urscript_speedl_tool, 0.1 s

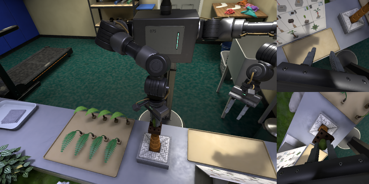R 41 563 424, 0 100 -1, -57 1 82, 23. L 406 572 457, -32 91 -27, -65 0 76, 43. Base. Camera 845, -4 66 75, 100 7 0

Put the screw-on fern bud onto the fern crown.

speedl(in_tool([-0.005, -0.003, -0.003, -0.04, 0.01, 2.17]), a=5) # right
rq_move(255) # right
speedl(in_tool([0.000, 0.000, 0.000, 0.00, 0.00, 0.00]), a=5) # left
rq_move(154) # left
set_base([-0.002, 0.000, 0.01])
